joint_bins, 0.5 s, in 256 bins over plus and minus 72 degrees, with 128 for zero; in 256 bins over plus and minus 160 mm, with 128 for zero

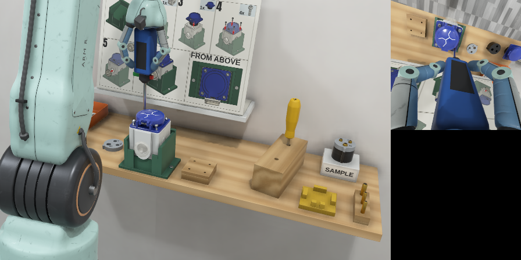R joints -7 1 96 1 73 -69, 412 55 262, 0 4 -100, 26 96 4, 41, tips 0 -27 145, 25 17 146, -25 12 146. Torso joints 205. Base. Camera -482 -350 591, 85 26 -46, 32 -95 6

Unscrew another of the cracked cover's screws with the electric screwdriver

128 128 129 128 127 128 47 128 128 128 128 128 128 128 128 128 128 128 128 128
